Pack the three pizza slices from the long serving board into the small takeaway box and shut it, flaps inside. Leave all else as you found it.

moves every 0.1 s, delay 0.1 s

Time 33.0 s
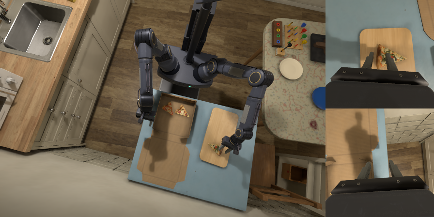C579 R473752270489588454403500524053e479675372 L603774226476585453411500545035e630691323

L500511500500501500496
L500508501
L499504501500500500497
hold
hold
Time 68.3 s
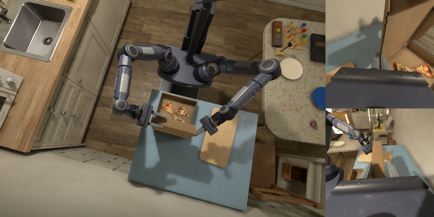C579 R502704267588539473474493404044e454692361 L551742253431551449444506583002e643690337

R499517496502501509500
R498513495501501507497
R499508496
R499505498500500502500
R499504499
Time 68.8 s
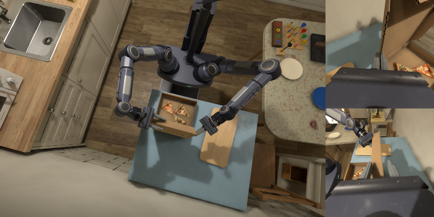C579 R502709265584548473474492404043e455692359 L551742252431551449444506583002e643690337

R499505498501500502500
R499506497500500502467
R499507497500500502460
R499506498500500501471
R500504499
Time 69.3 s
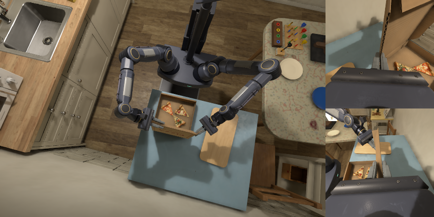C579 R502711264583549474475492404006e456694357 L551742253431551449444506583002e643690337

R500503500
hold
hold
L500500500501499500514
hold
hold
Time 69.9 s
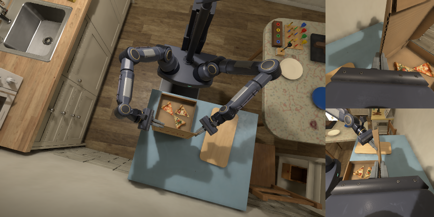C579 R502711264583549475475492403005e456694357 L551743252431551449444506582012e643691337

hold
L502498502
L504496504
L509492507
L514486510500501499500
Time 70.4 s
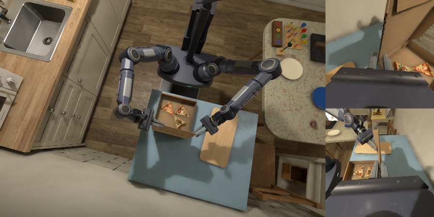C579 R502711264583549475475492403005e456694357 L553741254431552449443506582016e644690339

L517479510502502499492
L518472508504504499500
L514470501505505499484e506503503
L505473491505505498500e500505488
L499483488504503499500
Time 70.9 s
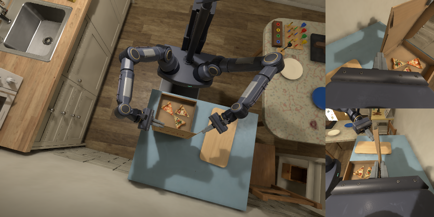C579 R502711264583549475475492403005e456694357 L560727254429557458450501586000e647690343

Re493506500 L498492494
Re488511499 L500497500500500500500
Re488512498
Re489512498
R500503499e489513497
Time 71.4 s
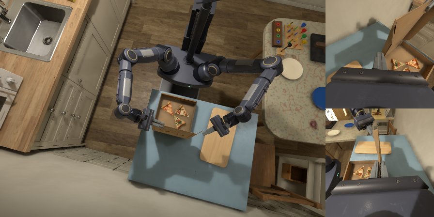C579 R502711264583550474475492403005e451698356 L560726253429557459450500587000e646690341

Re489512498
R501503502499501500500 L498500503
R502503506497501501500 L495501506500501500500
R503503511495501501500 L491502512500503500500
R504503516493501502500 L488503516500504500500
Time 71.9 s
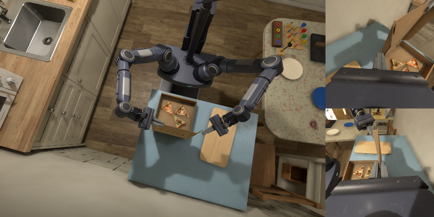C579 R502711266583549472475488404005e447699359 L557726255428557461452500588000e646690341

R505504519492501502500e490492528 L487504518500504500500
R506505520492501503500e491493528 L487506519500505500500
R506507521492500503500e494492528 L488506520500505500500
R507508521492499502500e496492526 L489506519500505500500
R508510521492499502500e496494526 L492507519500505501500
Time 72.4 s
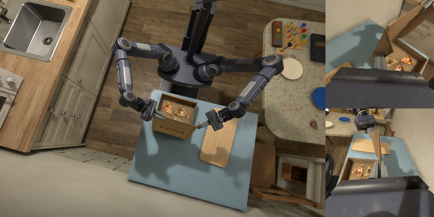C579 R504714277580547463474472408005e443694375 L552730265426558466459500591000e647690343

R508511521493499503500 L497508517500505501500
R508512521492499503500 L500508517500506500500
R508513521492499503500 L500509517500506500500
R508514521492499503500 L500509517500505501500
R508515521492499503500 L501509517500505501500
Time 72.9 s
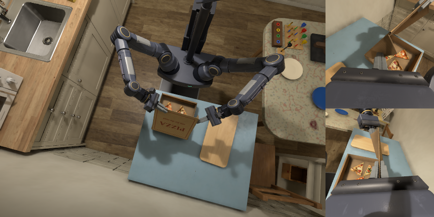C579 R507719287578544456476456414005e442692389 L553735273423558473467501594000e652693345

R507515520491500503500 L500509516500505501500
R507516519491500503500 L500510515500505501500
R507516518492499504500 L500510515500505501500
R506516518492499503500 L500510515500506500500
R506517518491499503500 L500510514500506500500
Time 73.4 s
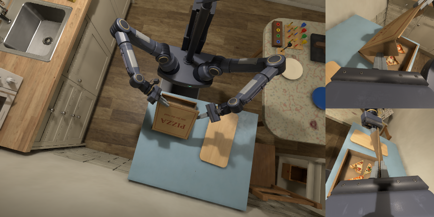C579 R510726297576539448478440423005e439694401 L555741280421558480476501597000e656697346

R507518518491499503500 L501511514501505501500
R507518517491499503500 L501512514501505501500
R507518516491499503500 L501512513500505501500
R506518515492499503500 L500513511500505501500
R506519514491499503500 L500513511500505501500
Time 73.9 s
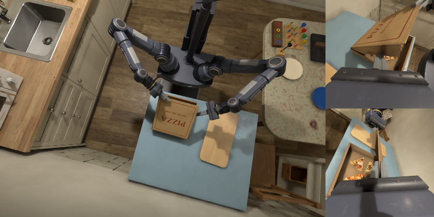C579 R512735305574532441481425436005e432703408 L556749286420558487484500599000e660702345

R506519513491499503500 L500514510500505501500
R506519512492499503500 L499513509500504501500
R505516509493499503500 L499511507500503501500
R504511507496499502500 L498507505
R504506504498499501500 L499503504
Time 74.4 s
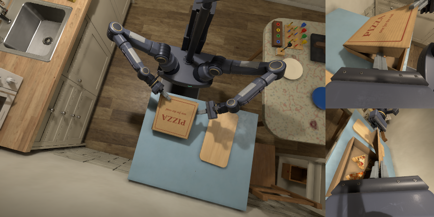C579 R513743310572527436485416448005e427713411 L557756289419558491490500599000e663707343

L499500503500501500500
hold
hold
hold
R502501501501499500507 L503498498500501501500
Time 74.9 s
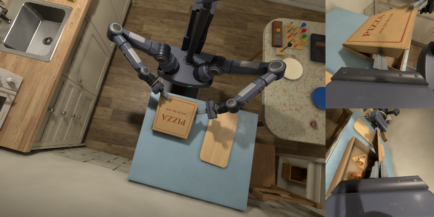C579 R514743311572526436485415449005e426714411 L557756289419558492490501600000e663707343

R502501501501499500510 L508496493501502500500
R503502502501499500509 L510490488501503496500
R502502503500499500521 L509485485501503491500
R500502504 L503480484500502486500
R500502505500500500526 L497479486500502484500
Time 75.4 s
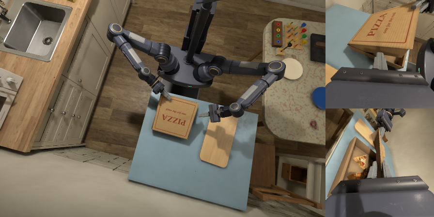C579 R514744311573526437486416448016e426715410 L561750282426568496495500600000e658701341

R500502508 L490479490501502484500
R500502510500500500540 L484484495501501487500
R497501512500499500529 L472492503500500492500
R493500514500499500518 L463499511
R483498516 L466502513499500499500
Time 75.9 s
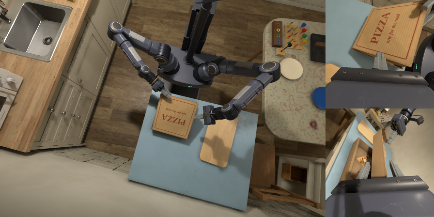C579 R513745317573527437486416448062e426717417 L548744281441581498497500600000e643692333

R473497517e508511539 L475502510
R463496516 L487501506
R456494513
R452493508500500500500
R451493502e504509514
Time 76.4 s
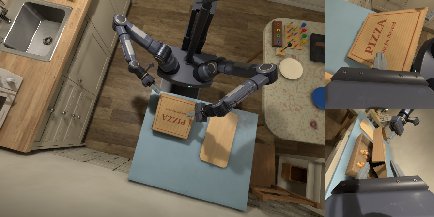C579 R492743324573526437485416448062e431724437 L541745284441581498497500600000e639691331

R460494498
R472496497
R486498498
hold
hold
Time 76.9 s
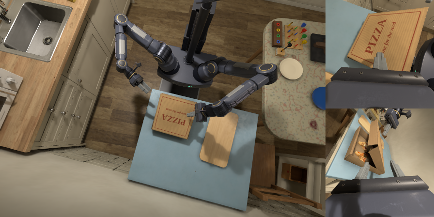C579 R478741323573526437486416448062e431726438 L541745284441581498497500600000e639691331

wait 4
R501498500
hold
R501499501
hold
L501500501
L501505503
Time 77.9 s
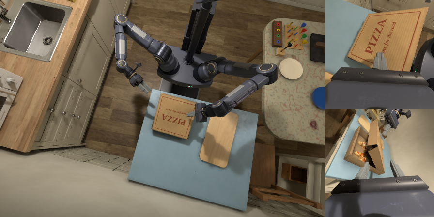C579 R479741323573526437486416448062e431726438 L541745284441581498497500600000e639691331

L502511506
L503519509
L504525511
L504528511
L504525508e505507495
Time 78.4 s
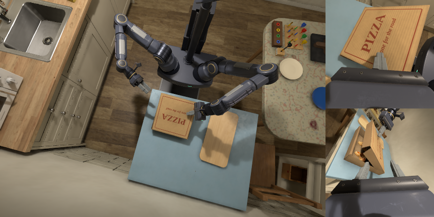C579 R479741323573526437486416448062e431726438 L542756288441581498497500600000e641692331

L503522506
L502519505
L502516504
L502514504
L501512503
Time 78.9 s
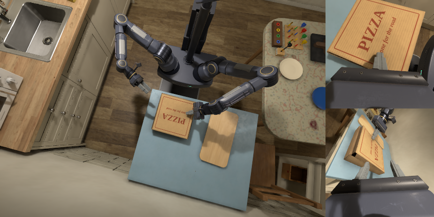C579 R479741323573526437485416448062e431726438 L543766290441581498497500600000e643695329

L501510502
L501508501
L501505501
hold
L501502501
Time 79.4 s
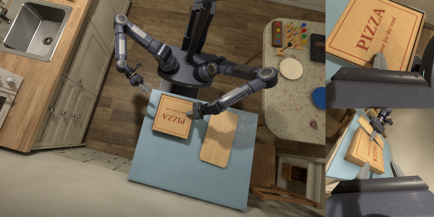C579 R479741323573526437486416448062e431726438 L543770290441581498497501600000e643696327

hold
hold
L503493500501500500510
L506485499501500500526
L512474494
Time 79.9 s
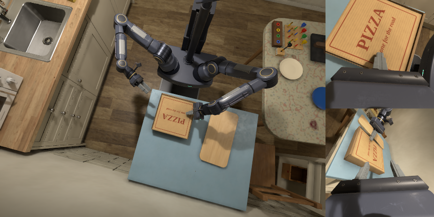C579 R479741323573526437485416448062e431726438 L545767290441581498497500600000e643696329

L519467490500500500540
L526465485500500500540
L532467480500500500540
L535469477500500500538
L536471476500500500532
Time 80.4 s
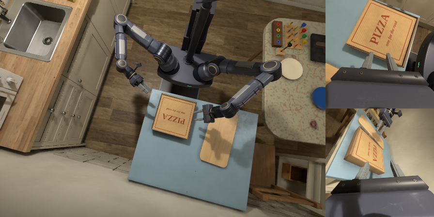C579 R479741323573526437485416448062e431726438 L559750281441581498497500600052e648694337

L530478480e507506501
L520485487
L511491493
hold
hold
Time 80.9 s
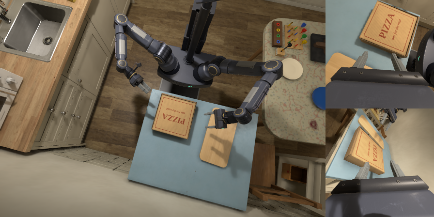C579 R479741323573526437485416448062e431726438 L569742274441581498497500600070e650695338

L501500501
hold
hold
hold
hold
hold
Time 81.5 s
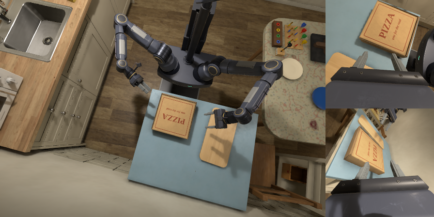C579 R479741323573527437486416448062e431726438 L569742274441581498497500600070e650695338

hold
hold
hold
hold
hold
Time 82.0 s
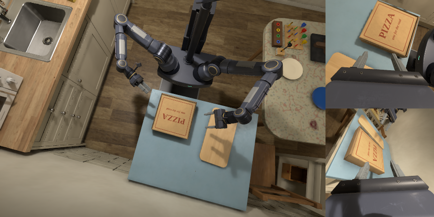C579 R479741323573526437486416448062e431726438 L569742274441581498497500600070e650695338

done
